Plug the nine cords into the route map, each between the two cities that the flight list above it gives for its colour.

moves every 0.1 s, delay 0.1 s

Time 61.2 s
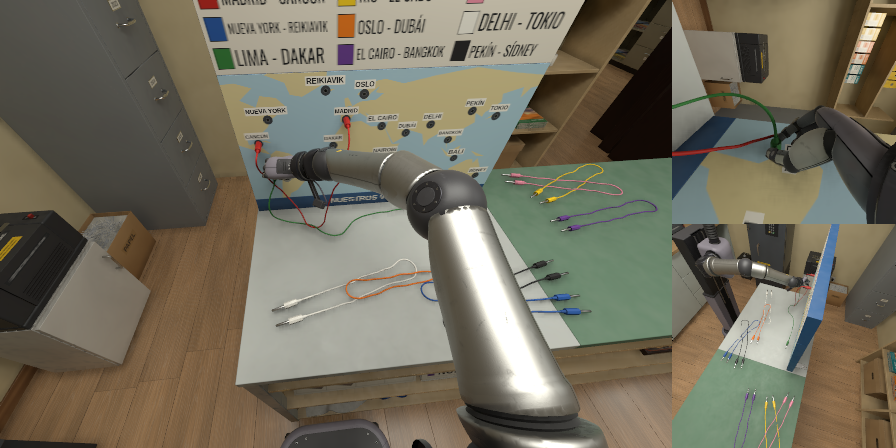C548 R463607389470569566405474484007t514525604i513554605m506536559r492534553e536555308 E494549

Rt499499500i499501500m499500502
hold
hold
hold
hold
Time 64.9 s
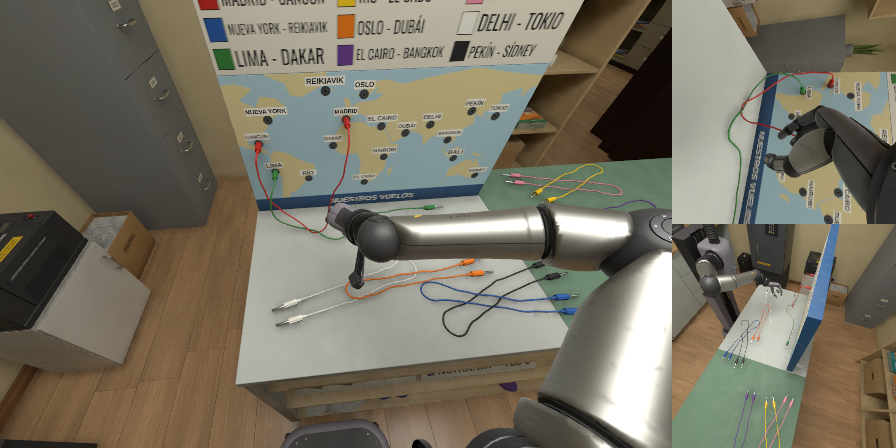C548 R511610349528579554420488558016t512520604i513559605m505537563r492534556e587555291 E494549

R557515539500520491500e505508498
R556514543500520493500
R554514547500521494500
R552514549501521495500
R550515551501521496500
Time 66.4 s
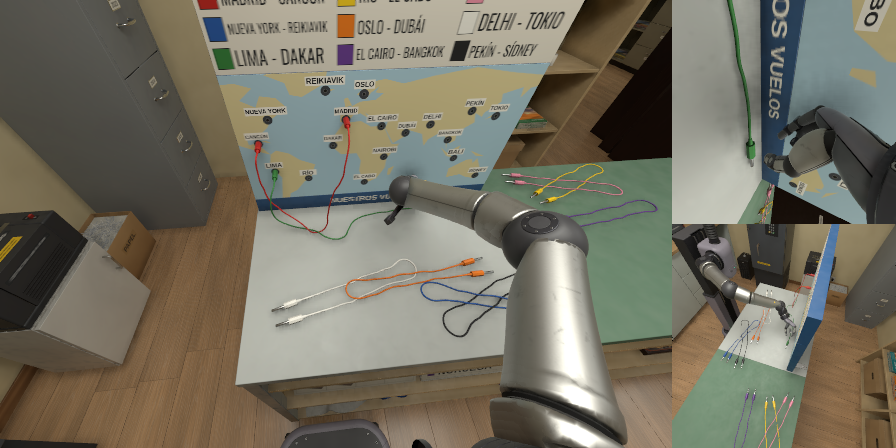C548 R566632394570570514480500598016t512520604i513559605m505537563r492534556e571569304 E494549

hold
hold
R505502501500502500500
R512505503500503500500
R517509504500504500500
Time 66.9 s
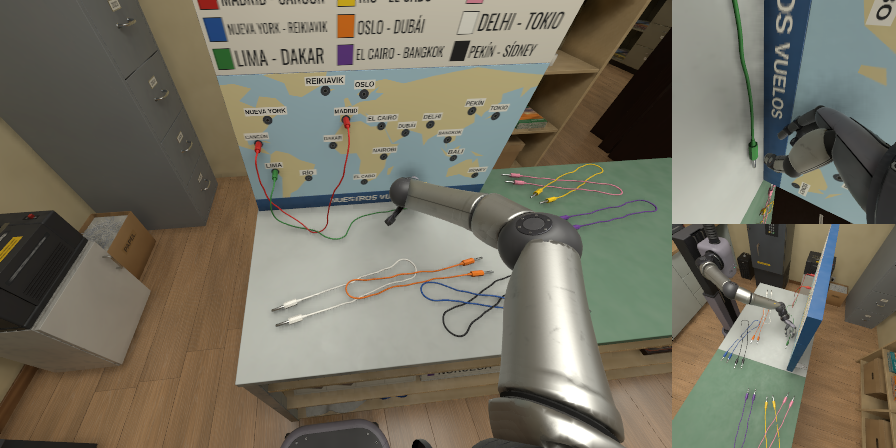C548 R567633395570570514481500598016t512520604i513559605m505537563r492534556e571569304 E494549

R517512504500504500500
R513516502
R508518501t500502500i500498500
R504518500t501504500i501496500m500500499r500500499
R502515500t500502500i500498500r500500499
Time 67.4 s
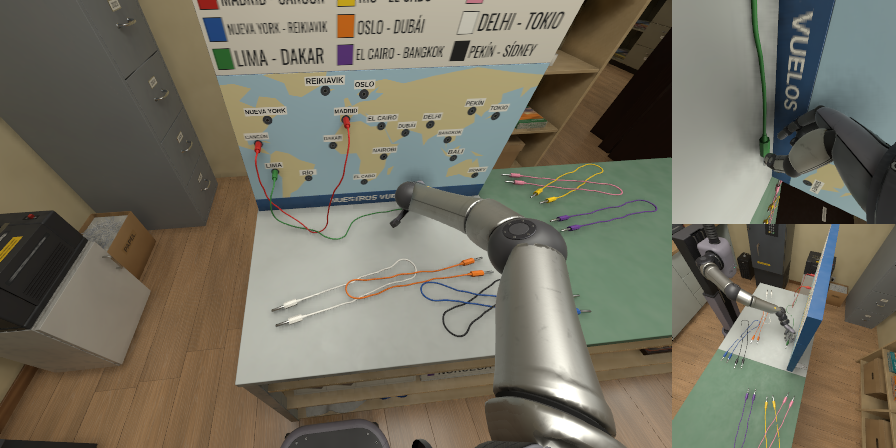C548 R572639396571570511485501599014t512520604i513558605m505537563r492534556e569573305 E494549

R501510499t500504499i500496499
Rt500500501i499500500r500500501
Rt500503500i500496499r500501500
Rt500500501i500499501m500500501r500500501
Rt500504500i500497500
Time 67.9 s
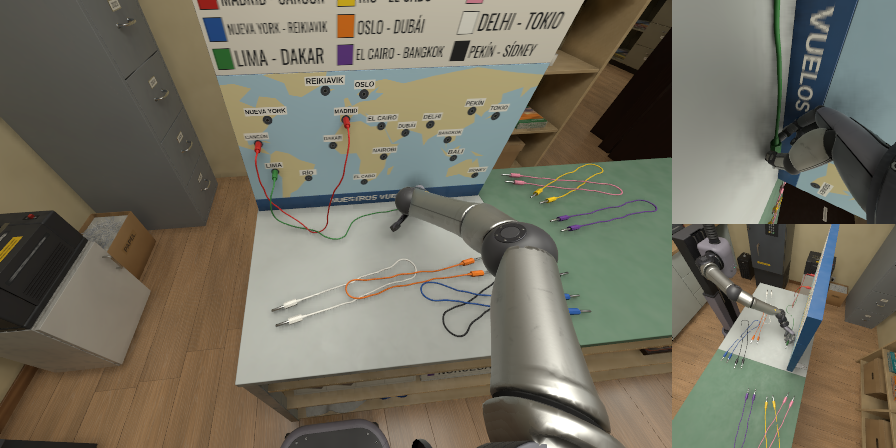C548 R573642396571570511485500599009t513524604i513554605m505537562r492534555e568576305 E494549

Ri500497500
Rt500504500i500495500
R499499499t500504500
Rt500501500i500499500
Rt501506498i501495498m500500499r500500499
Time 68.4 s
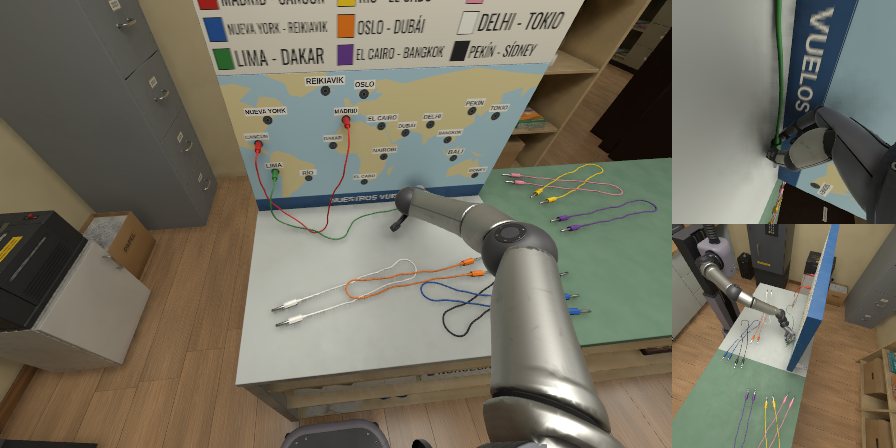C548 R573642396571570511485500599005t512527605i513552606m505537563r492534556e568576305 E494549

Rt501510496i502490496m500500497r500500497
Rt501506498i501495498
Rt501506498i501494498m500500497
Rm500500497r500500498
Rr500500498
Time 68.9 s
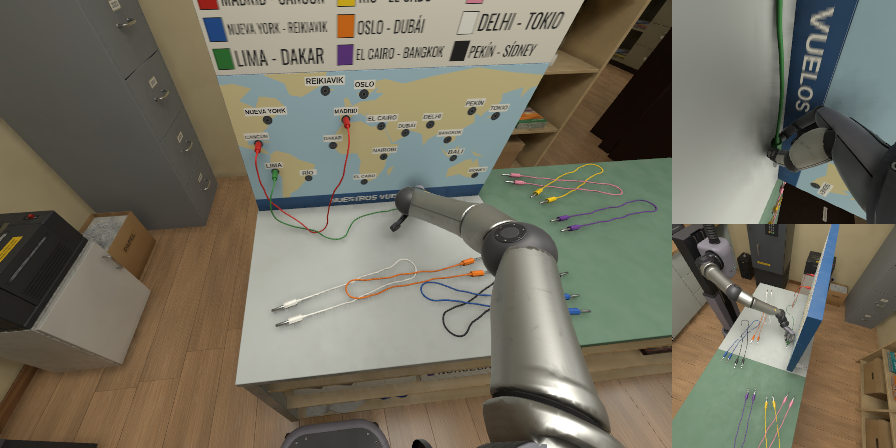C548 R573642396571570511485500599004t513528604i513551605m505537559r492534553e568576305 E494549

hold
Rm500500497r500500498
hold
R499498499
R499494496t500506499m500501498r500501498
R500488493
R501477487
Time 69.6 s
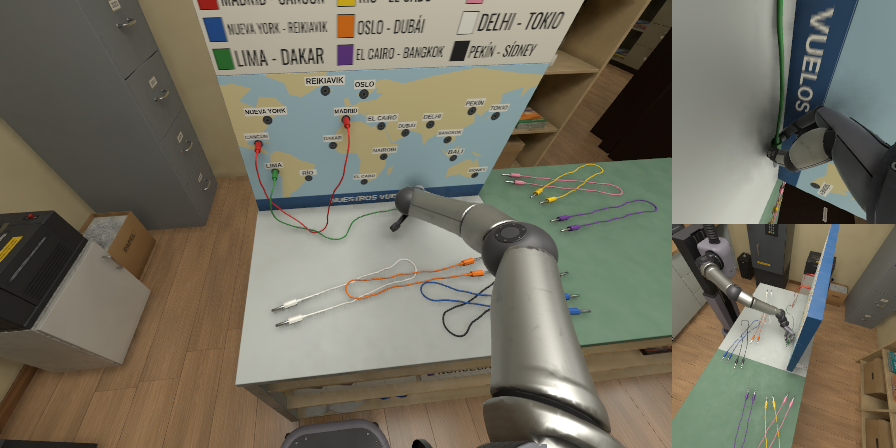C548 R573642396571570511485500599004t513528604i513551605m505537555r492534550e568575305 E494549

R500467480500500499500e526477487
R495459468498498498500e533470481
R488454458496495497500t501508498i501493498r500501500e536467476
R477454452492490494500t501509497i501491497r500501499e532466475
R468456450488485491500t501511497i501490497m500500499e524469478
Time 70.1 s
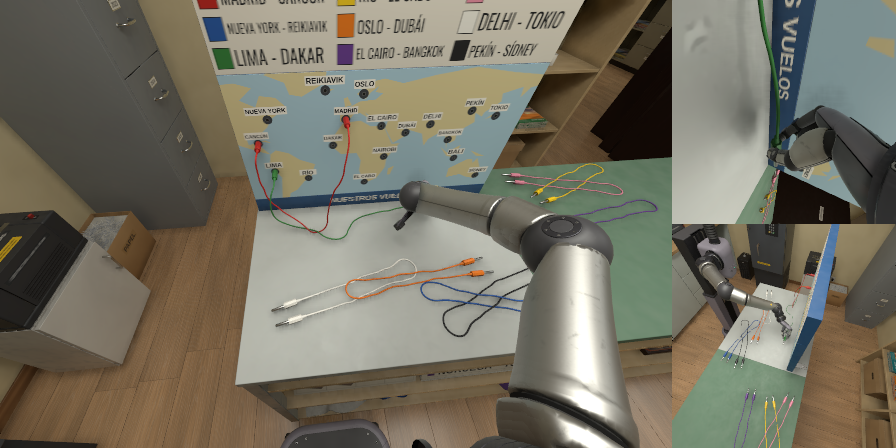C548 R573632389572569511484501599004t513528604i513551605m505538554r492535548e578566300 E494549

R460459451485482489500t501512496i502488496
R455461452484480489500t501513496i502487496
R451463453484480489500t501514495i502485495
R449464454483479489500
R447465456483479489500e490475498
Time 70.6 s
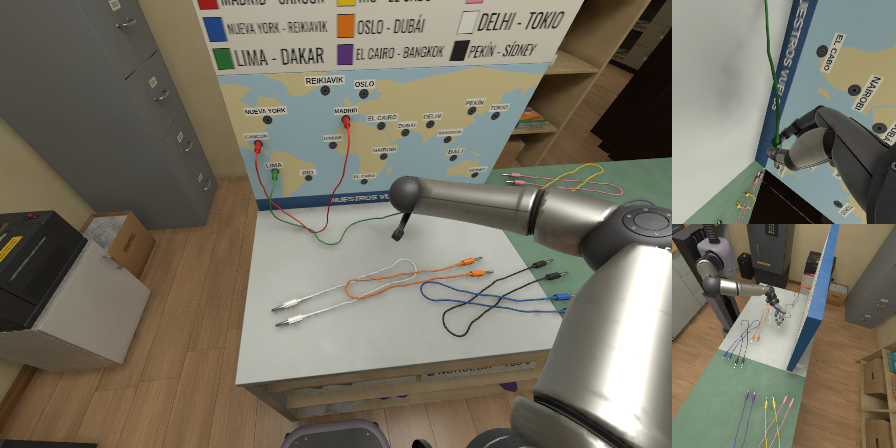C548 R558614369577562517462522590003t513529604i513551605m505538553r492536547e584554293 E494549

R445466458483478489500e486476500
R443467459483478490500e481476503
R442467460483477490500e477475504
R441467461483476490500e473475505
R440468463483474489500e470476505
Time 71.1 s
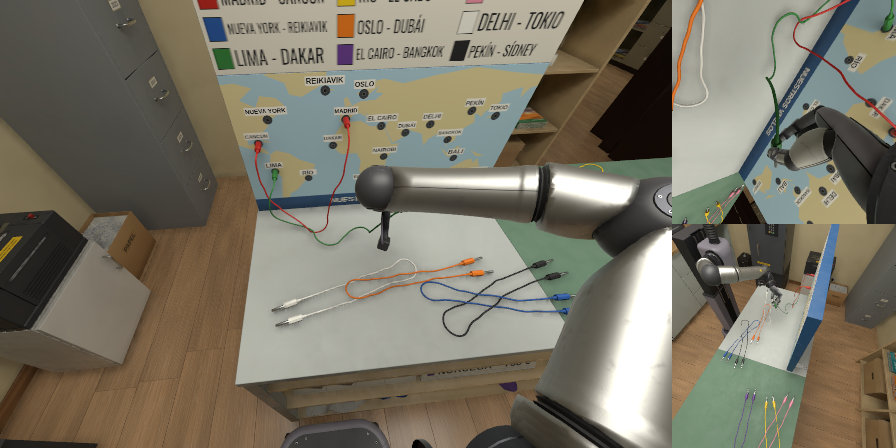C548 R537601353578556527443546568003t512529604i513551605m505538553r492536547e579544293 E494549

R441469466484472489500e467477505
R442470471485470488500e466480505
R447473479486469488500e467484505
R453477489488468487500e470489506
R463484506491468486500t501513496i502487495r500501499
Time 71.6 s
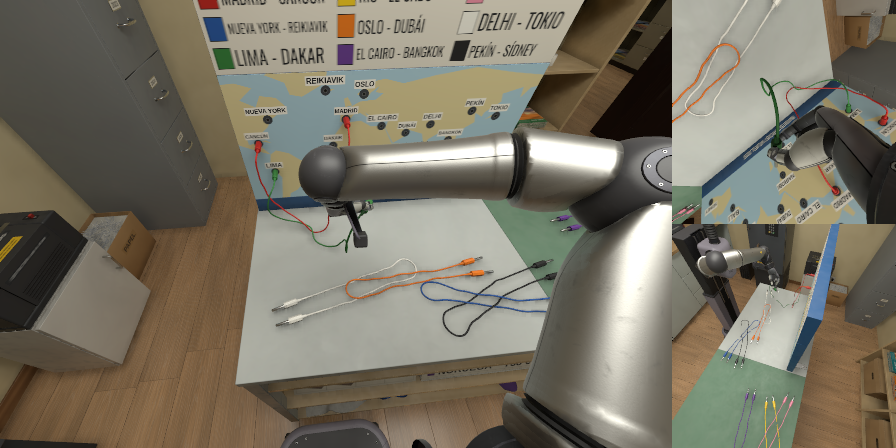C548 R515589342573551545433567533003t512529604i513551605m505538553r492536547e567536295 E494549

R474490523493468485500t502514495i503485494
R484498542496470486500
R492504557498473486500e484514514
R496509566499478488500e482519516
R498511570499482490500e479523517
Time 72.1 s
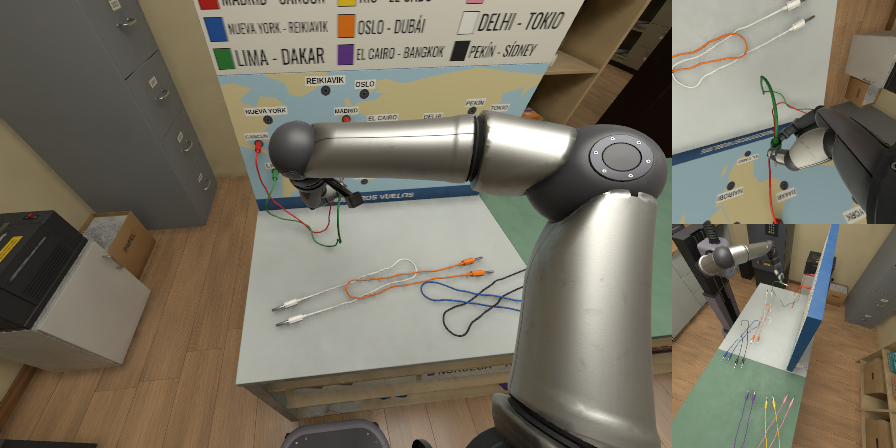C548 R504585352559544568441581498003t513528604i514550605m505538553r492537546e558536298 E494549

R498511566500488493500e476522516
R498510558501492495500e474521515
R497508546e476518512
R497506535
R498503521
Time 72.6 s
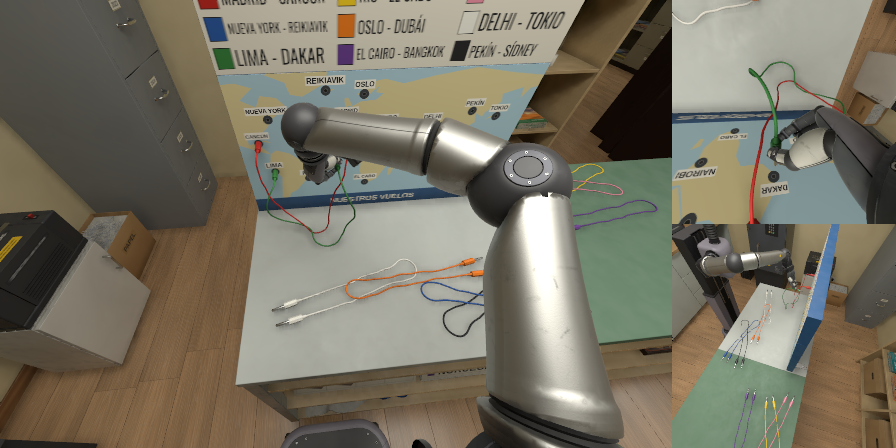C548 R503589377551540577451586488003t513528604i514550605m505538553r492537546e549544304 E494549

hold
Rt502510497i501491497
Rt502506498i500495498
Rr500499501
Ri500494498m500500501
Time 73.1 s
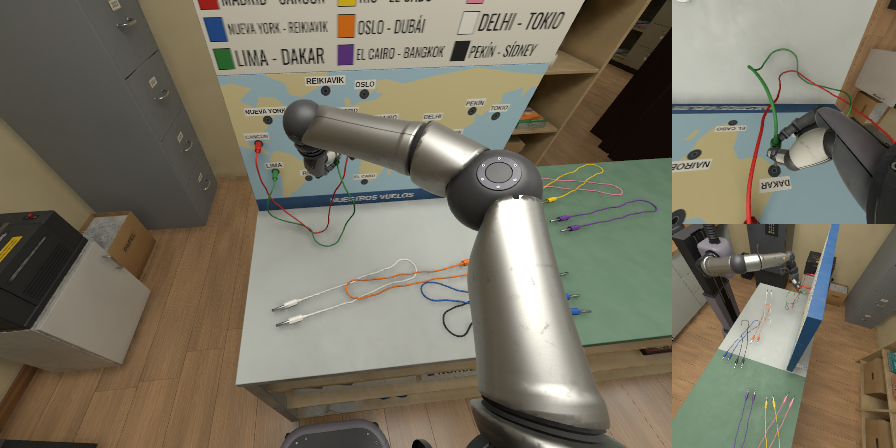C548 R502590382550539577451586489004t513528604i514551605m505538553r492537546e546546306 E494549

hold
hold
hold
R499499501499501500500
R499499503498502500500
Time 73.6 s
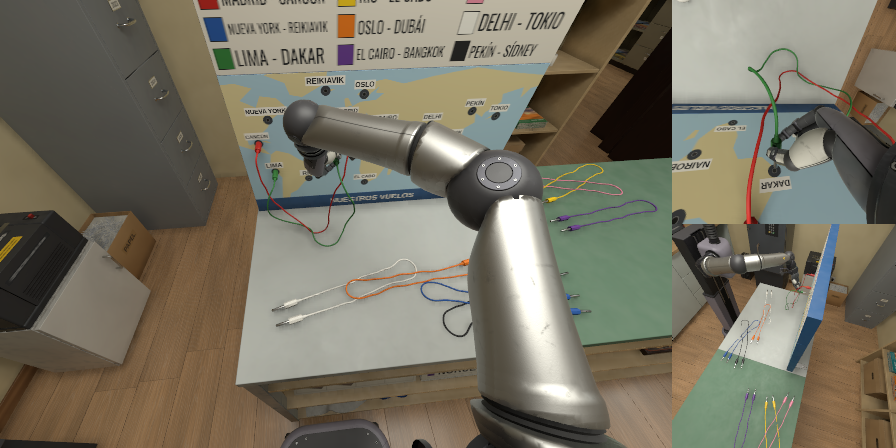C548 R502590382550539577451586489004t514528604i513551605m505538554r492536547e546546306 E494549

R499499505498502500500
R499499505498502500500
R498499505t500506498i501493498r500500501
R498498505
R499498506
